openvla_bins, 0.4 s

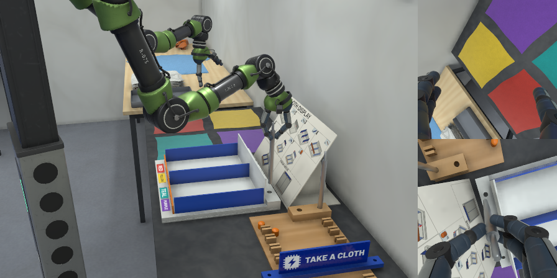R 217 -14 1368, -5 92 39, -100 -5 -2, 3, tips 0 -9 144, 12 12 146, -12 10 146. L 5 -307 1917, 35 63 69, -57 73 -38, 126, tips 0 75 145, 12 -74 147, -12 -74 147. Base. Camera 795, -2 -91 -41

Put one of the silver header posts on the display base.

119 107 173 126 106 118 0 128 128 128 128 128 128 128 128 128 128 128 128 128 128 128 255 128 128 128 128 128 128 128 128 128 128 128 128
